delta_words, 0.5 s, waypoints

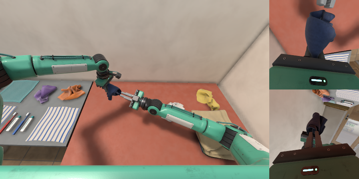R -73 515 417, -90 -1 43, -39 41 -82, 8. L -174 525 467, -1 100 2, -41 1 -91, 13. Base. Head 0 48. Camera 1572, 0 75 67, 100 0 0

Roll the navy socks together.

R right 0 tipaway 0 open 1 L left 33 up 4 away 15 tipaway 0 close 6 B500500500 E500500
